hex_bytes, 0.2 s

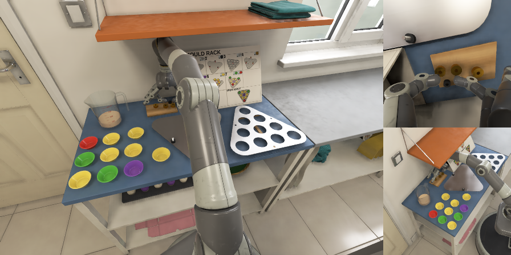R -117 520 778, 0 100 -1, -100 0 -3, 27, tips 0 -26 158, 30 124 157, 0 24 160, -30 124 157. Base. Head -31 42. Camera 1319, 0 67 74, 100 0 0

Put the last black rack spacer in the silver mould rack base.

6F1819818800800800D31800800800800800800800800800800800800800800800800800
